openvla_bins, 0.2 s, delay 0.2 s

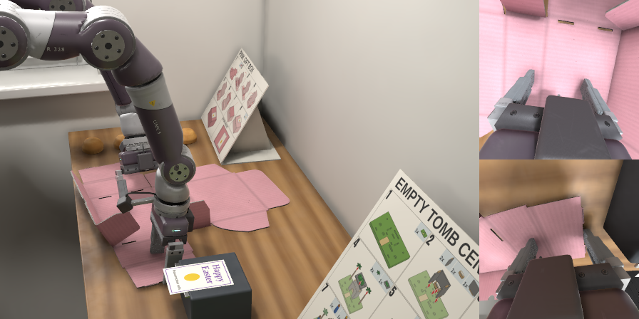R -151 205 1351, -15 89 44, 34 46 -82, 94. L -208 99 1546, 14 99 6, -93 16 -33, 94. Base. Camera 1673, 1 -89 -46

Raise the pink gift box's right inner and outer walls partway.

126 128 128 127 114 123 255 128 128 128 128 128 128 255 128 128 128
